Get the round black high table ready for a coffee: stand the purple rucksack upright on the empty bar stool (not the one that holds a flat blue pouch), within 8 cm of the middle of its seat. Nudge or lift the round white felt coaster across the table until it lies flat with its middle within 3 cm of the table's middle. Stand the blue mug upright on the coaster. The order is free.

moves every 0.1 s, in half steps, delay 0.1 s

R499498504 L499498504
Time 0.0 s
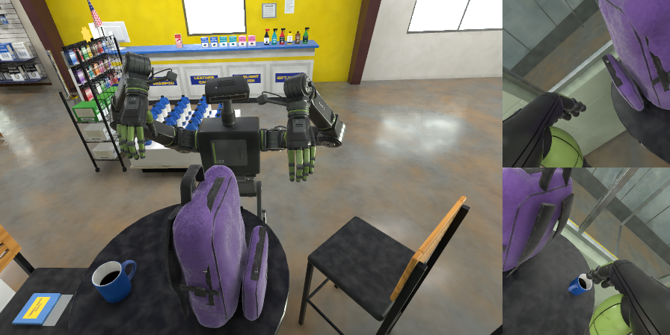C535 R424590414501600500498500400096t515488623i521606624m504606625r487607622l472604602e381594472 L531605404500600500502500600096t515512623i521394624m504394625r487393622l472396602e574611461

R499492504 L500492502
R500480502e500484498 L500480502e498482500
R500472502e498472498 L499470504e500472498
R499472504e496472499 L499472504e502472498
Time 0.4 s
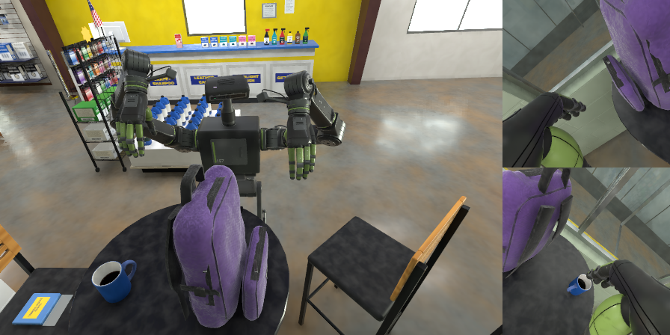C535 R424586415501600500498500400096t515488623i521606624m504606625r487607622l472604602e381590472 L531601404499600499502501600096t515512623i521394624m504394625r487393622l472396602e574607461

L500486502
R500496502
hold
R499496504
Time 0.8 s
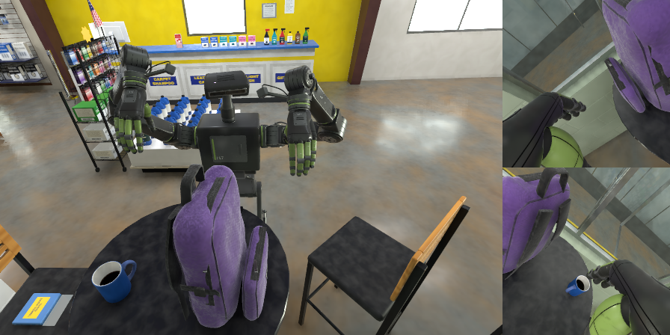C535 R424585414501600501498501400096t515488623i521606624m504606625r487607622l472604602e381589472 L531600404499600500502500600096t515512623i521394624m504394625r487393622l472396602e574606461

hold
hold
Lr500501500
Li501500500m501500500r500518501l500505503
Li502500500r501547490l503533506
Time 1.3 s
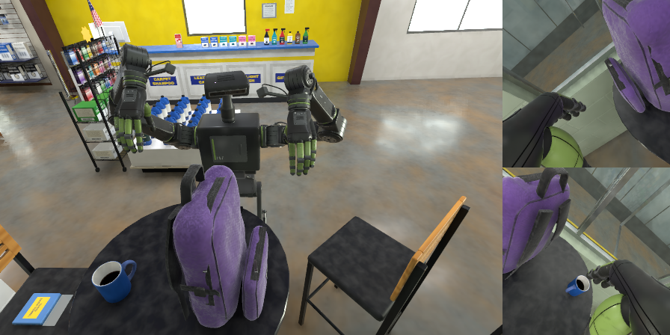C535 R424584414501600500498500400096t515488623i521606624m504606625r487607622l472604602e381589472 L531600404499600500502500600096t515512623i521394624m504394625r487398622l472397603e574606461

Li502500500m502500500r502562461l507560489
Lr502543450l507556460
Lr501516459l502528455
Ll501505473
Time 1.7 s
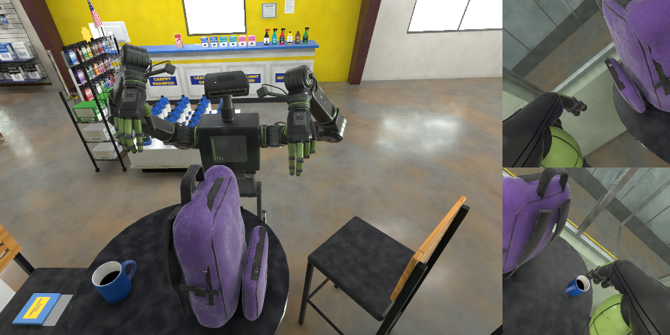C535 R424584415501600500498500400096t515488623i521606624m504606625r487607622l472604602e381589472 L531600404499600500502500600096t515512623i523394624m506394625r490460573l479463571e574605461

Lr501500494
L498496502t500496501i500506501m500505500r501500498l501499495
L494482499495504503500t500488501i500515501m500512500e499490506
L489464496489508506500t500488501i501514501m500512500r500500499e498480512
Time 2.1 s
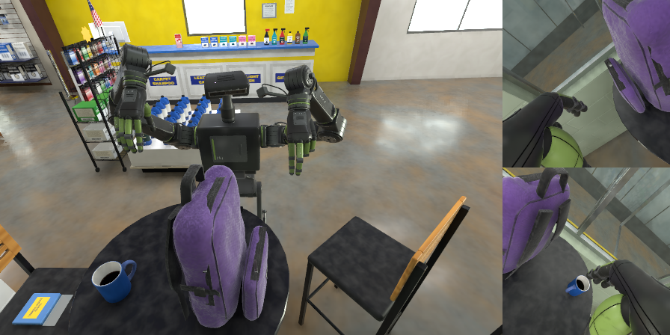C535 R424584414501600500498500400096t515488623i521606624m504606625r487607622l472604602e381589472 L531598404499600498503502600091t515507624i523402626m506400625r490460567l479461560e574605462

L483442493482514509500t500487500i501511500m500512500e492476509
L476426489476518509500t500488500i500511500m500512500e483478503
L471420484473520513500t500487500i500511500m500512500e480480498
L469424480473522513500t500487500i500511500m500512500
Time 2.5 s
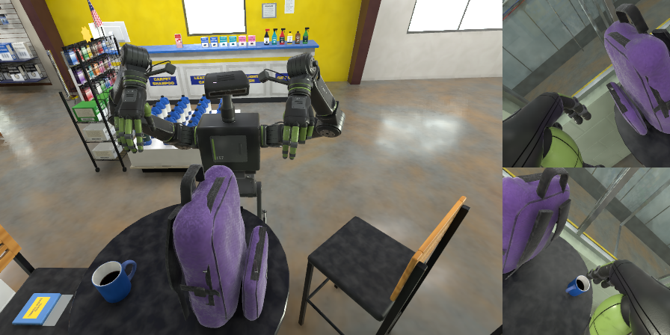C535 R424584415501600500498500400096t515488623i521606624m504606625r487607622l472604602e381589472 L526584400490598483514518597059t515491624i524418626m506416625r490460566l479461559e571600463

L466428477473522513500t500497500i500501500m500501500
L464436474473522513500t501488499i499506499m500506499r500500498l500500499
L461444472471522514500t500497500i500502500m500504500r499500500l500500501
L459452469471522514500t499500500m500501500l500500501
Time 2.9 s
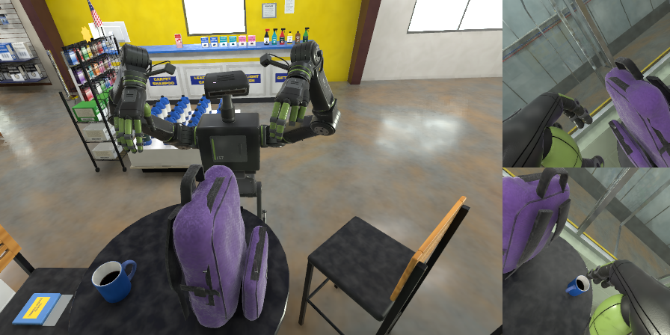C535 R424584414501600500498500400096t515488623i521606624m504606625r487607622l472604602e381589472 L516568392475590465529542586040t516480624i524425625m506424625r490460566l479461559e566598461

L456460467473522515500t500490498i500507499m500506499r500500499l500500499
L452468464473522515500t500501500i500501500m500501500r501500500l501500500
L447476461473520515500i500498500
L445484458473520513500r500500501l500500501
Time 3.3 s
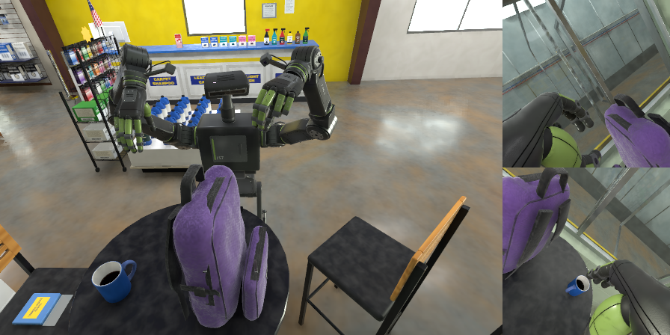C535 R424584415501600500498500400096t515488623i521606624m504606625r487607622l472604602e381589472 L507562385461580454536559573038t515479624i524427625m506425625r491460566l479461559e562601456

L442492456471522512500
L438500453471522514500
L435508450473522515500
L433514448473522515500
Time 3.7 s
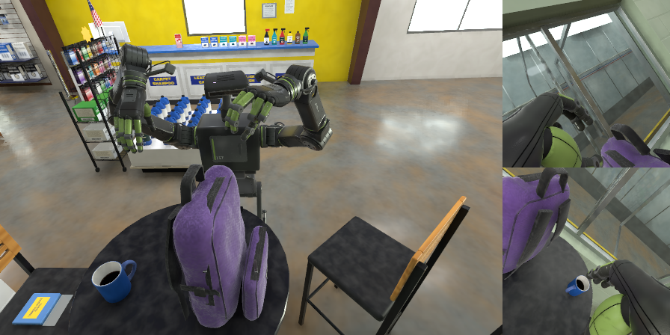C535 R424584414501600500498500400096t515488623i521606624m504606625r487607622l472604602e381588472 L493561373446565447540575552042t515482624i524425625m506425625r490460566l479461560e555608448

L435518448475520513500
L438520453477518512500
L452514466482514511500
L468510477486510507500
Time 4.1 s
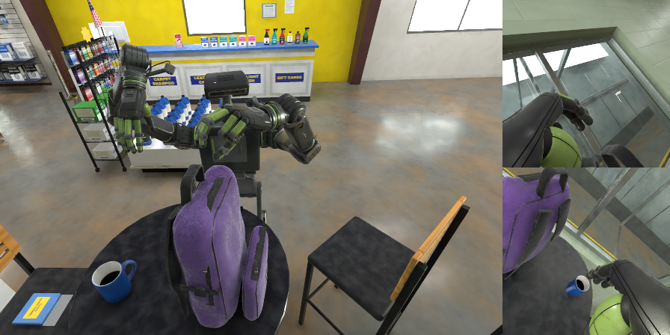C535 R423584414501600500498501400096t515488623i521606624m504606625r487607622l472604602e381588472 L479565363434551445539586534042t515482624i524425625m506425625r490460566l479461560e544616442

L486504491
hold
hold
hold
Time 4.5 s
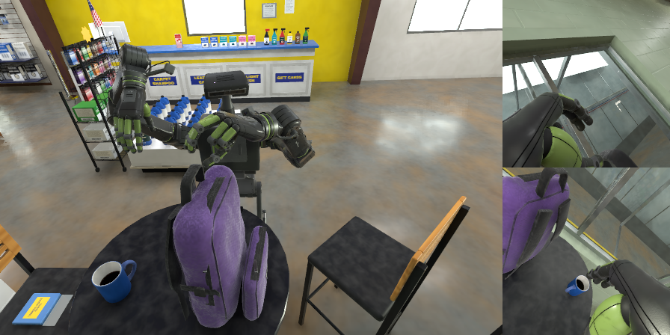C535 R423584415501600500498500400096t515488623i521606624m504606625r487607622l472604602e381588472 L477565361432549445538587530042t515482624i524425625m506425625r490460566l479461560e542617441

hold
hold
L501496504
L503496507
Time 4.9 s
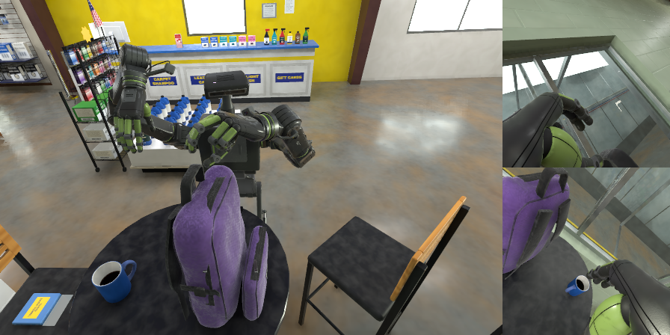C535 R423584414501600500498500400096t515488623i521606624m504606625r487607622l472604602e381588472 L477565361432549445538587530042t515482624i524425625m506425625r490460566l479461560e542617441

hold
hold
hold
L492512498500502500500
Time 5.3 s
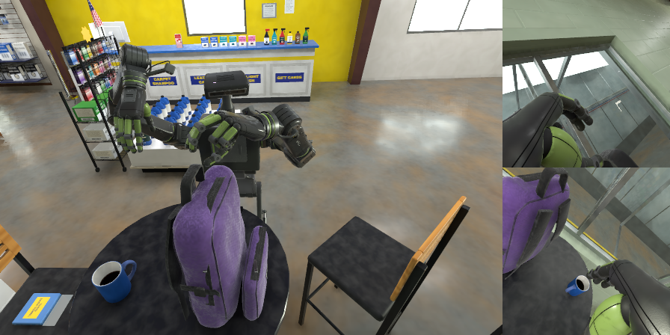C535 R423584415501600500498500400096t515488623i521606624m504606625r487607622l472604602e381588472 L478565361432549445538587530042t515482624i524425625m506425625r490460566l479461560e542617441

L486528491500504500500
L480536486
L479532483498502502500
L475524483
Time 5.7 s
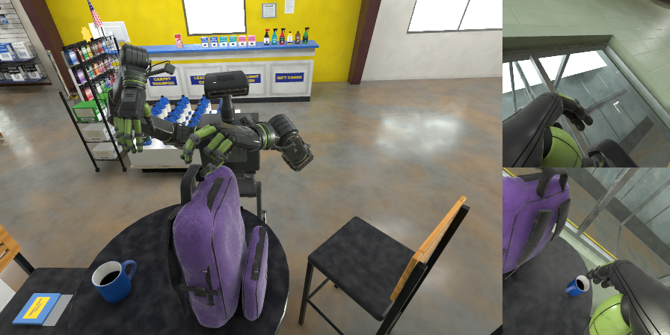C535 R423584414501600500498500400096t515488623i521606624m504606625r487607622l472604602e381588472 L473573357430548447539588529042t515482624i524425625m506425625r490460566l479461560e540621439

L473516482500502500500t500493500i500506500m500506500
L471510484t500487500i500512500m500512500
L471510484t500488500i500512500m500512500
L475508485t500496499i500502499m500502499l500500499
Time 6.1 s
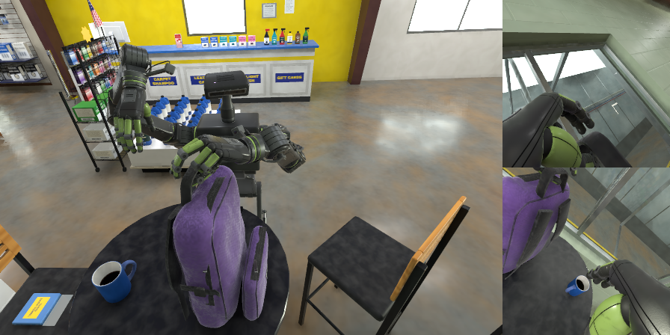C535 R423584415501600500498500400096t515488623i521606624m504606625r487607622l472604602e381588472 L467575353430549447539587529021t515471624i524435626m506435625r490460566l479461560e532620439

L480506488t501486496i499507498m500506497r500500498l500500498
L491502496t500498499i500503499m500502499r500500499l501500500
Lt501489497i499508499m500508499r500500498l501500499
L503496505t502482493i499510497m500510497r500500497l501500497
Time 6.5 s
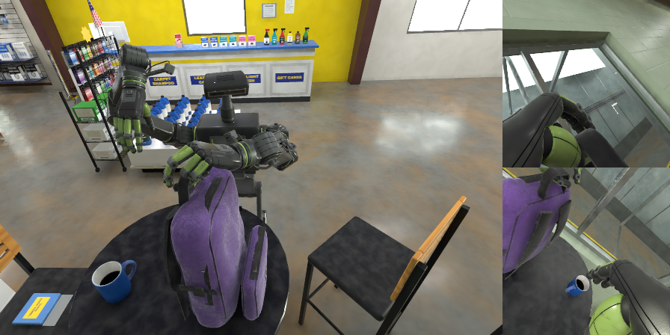C535 R423584414501600500498500400096t515488623i521606624m504606625r487607622l472604602e381588472 L464577351430549447539587529008t516464622i523440624m506440624r490460565l479461559e528618439

Lt502478490i498512496m499512495l500500497
L501496504t501487495i499507498m499507497r500500497l500500497
L501494504t498518507i501494503m500492504r500500502l500500502
L503486507t499522507r500499504l500501503
